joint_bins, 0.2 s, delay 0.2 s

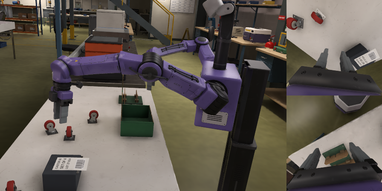R joints 152 64 28 117 -43 -93 66, 437 -321 121, 0 0 -100, 0 100 0, 94. L joints 123 19 10 43 3 -91 78, 659 409 165, 5 9 -99, -84 54 0, 40. Torso joints 664. Base. Camera 129 1266 626, 21 -92 -33, -97 -24 7

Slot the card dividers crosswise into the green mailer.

130 128 128 130 128 127 129 255 130 129 127 131 127 130 127 108 128 149 127 112
